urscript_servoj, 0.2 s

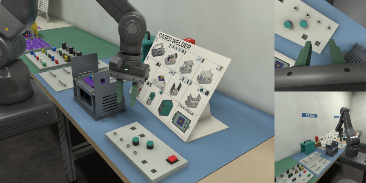R joints 40 37 99 -4 50 -73, 330 -325 953, -11 2 -99, -58 81 8, 34. Torso joints 511. Base. Camera -54 -946 1339, 51 74 -44, 82 -57 0
servoj([0.6935, 0.6439, 1.7265, -0.0664, 0.8711, -1.2721])
rq_move(176)
set_torso([0.511])
set_base([0.000, 0.000, 0.0000])

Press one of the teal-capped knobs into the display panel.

servoj([0.7628, 0.7449, 1.6952, -0.0317, 0.7384, -1.3051])
set_base([0.000, 0.000, -0.0001])
